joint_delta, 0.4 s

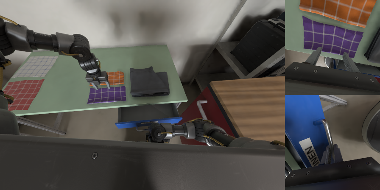R joints 29 11 -95 105 -83 -98 81, 295 -48 702, 59 8 -80, -79 -12 -60, 12. L joints 103 36 -125 106 -61 3 -14, 504 289 914, 0 0 -100, 14 -99 0, 70. Torso joints 770. Base. Head 3 58. Camera 120 4 1452, 53 3 -85, 5 -100 0

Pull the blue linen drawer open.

R481506506511509484485488 L500501500501500499501500 B500500500 E499500
